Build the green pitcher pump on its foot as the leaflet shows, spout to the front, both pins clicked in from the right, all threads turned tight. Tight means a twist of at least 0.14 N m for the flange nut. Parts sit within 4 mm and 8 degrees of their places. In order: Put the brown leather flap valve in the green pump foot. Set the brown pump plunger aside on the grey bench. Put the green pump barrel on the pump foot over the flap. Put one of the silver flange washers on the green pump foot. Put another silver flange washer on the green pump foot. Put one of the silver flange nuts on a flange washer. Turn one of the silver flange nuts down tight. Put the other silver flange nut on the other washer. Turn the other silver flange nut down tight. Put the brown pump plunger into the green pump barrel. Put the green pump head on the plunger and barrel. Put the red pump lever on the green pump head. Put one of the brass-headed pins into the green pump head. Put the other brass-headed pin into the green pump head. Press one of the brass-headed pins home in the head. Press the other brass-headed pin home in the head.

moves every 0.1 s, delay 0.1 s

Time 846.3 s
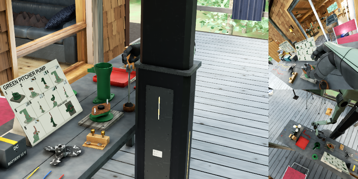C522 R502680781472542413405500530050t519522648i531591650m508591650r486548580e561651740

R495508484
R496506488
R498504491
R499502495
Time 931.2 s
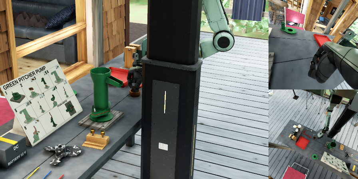C522 R500721789481598493455498589004t522539628i524572631m508553578r487551569e610641754

R478496484499482500500
R478496483500482500500
R477495481500482500500
R477495480499482500500
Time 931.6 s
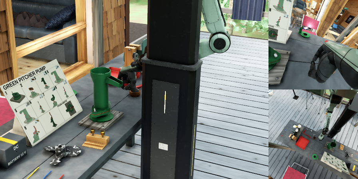C522 R491719782485598489431498573004t522539628i524572631m508553578r487551569e605643754

R477495478499481499500t501503499i501496498
R477494475499481499500
R477493472498482500500
R477492469498482500500
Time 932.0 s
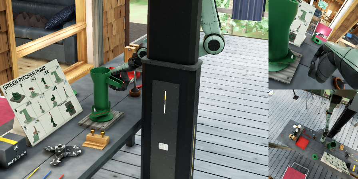C522 R480716772490598485414498550004t523538628i524571631m508553578r487551569e599646757

R477491467499483499500
R479492467499484499500
R483498471499487499500
R488505478499491500500
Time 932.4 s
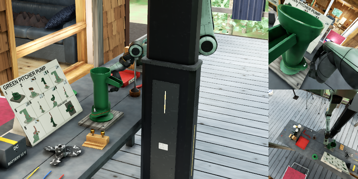C522 R471713758495598483403499526004t523538628i524571631m508553578r487551569e590648760

R494512488
R499516496
R500511500499500500500r500500501
Rt499502499i500497499m500500502r500500502
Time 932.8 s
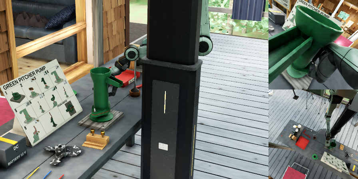C522 R468717752496598482402500518004t523538628i524571631m508553578r487551569e585649761

R500500500m500500503r500499503
Rm500500503
Rm500500502r500499502
hold
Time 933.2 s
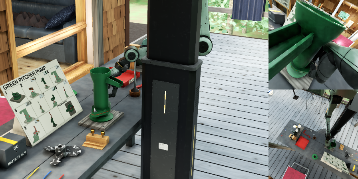C522 R468718752496598482402500518005t522538628i524571631m508553580r487550571e585649761

hold
hold
R503502503501500502500
R507503505502499504500
R508504505502499504500
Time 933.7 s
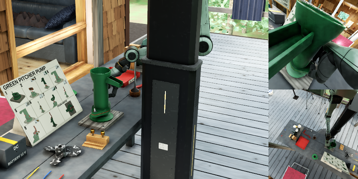C522 R468719752495598482402498518005t522538628i524571631m508553581r487549572e586649761

R507503504501500503500
R503502503
hold
hold
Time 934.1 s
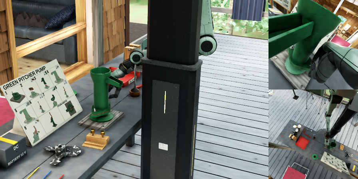C522 R470720754491598484402494517005t522538628i524571631m508553581r487549572e590648761

hold
hold
hold
hold
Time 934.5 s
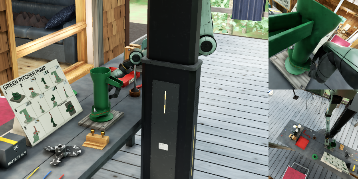C522 R470720754491598484402494517005t522538628i524571631m508553581r487549572e590648761

R500502500498499500500
R500504500496498500500t501502500m500500501
R500506500497499500500
R500507500
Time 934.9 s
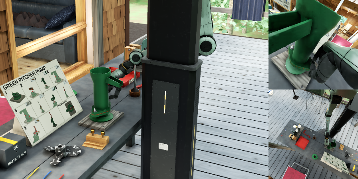C522 R470721754491598481401494516005t522538628i524571631m508553581r487549572e590648760

R501508500
R501508500
R500505500i501497498
Rm500500499
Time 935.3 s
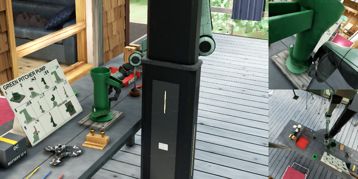C522 R470724754491598480401494516004t523539629i524571631m508553582r487549572e589649760

Rt500502499r500501499
Rm500500498
Rm500500499
Rt500501500i500499500r500499500
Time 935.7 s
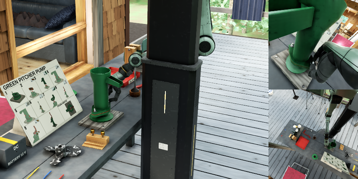C522 R470725754491598480401494516004t522539629i525571630m508553581r487550572e588649760

Rt500499500i500501500m500500501r500499501
hold
Rt500498500i500502500
Rt500498500i499503500m500500502r500500501
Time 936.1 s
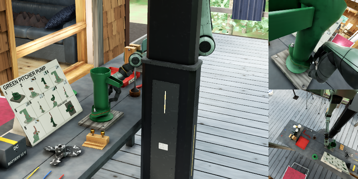C522 R470725754491598480401494516005t522538629i525571631m508553581r487549572e589649760

Rt500495500i499507500m500500505r500499504
Rt500495501i499507500m500500506r500499505
Rt500497500m500500505r500499505
Rm500500503r500500503
